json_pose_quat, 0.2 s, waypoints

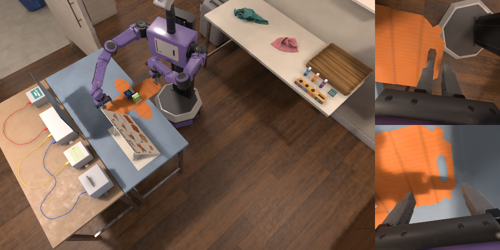R 657 -239 39, -4 2 -100, 93 -37 -4, 94. L 253 -39 36, 0 0 -100, -93 36 -1, 21. Base. Camera 1169 717 1574, -39 -20 -90, -48 88 1
{"right": {"position": [0.657, -0.239, 0.039], "rotation": [0.019, -0.827, -0.561, 0.010], "gripper": 0.094}, "left": {"position": [0.253, -0.039, 0.036], "rotation": [0.001, -0.566, 0.825, -0.002], "gripper": 0.021}, "base": [0.000, 0.000, 0.000]}

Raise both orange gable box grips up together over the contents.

{"right": {"position": [0.658, -0.237, 0.033], "rotation": [0.018, -0.827, -0.561, 0.009]}, "left": {"position": [0.253, -0.038, 0.018], "rotation": [0.001, -0.566, 0.824, -0.002]}}
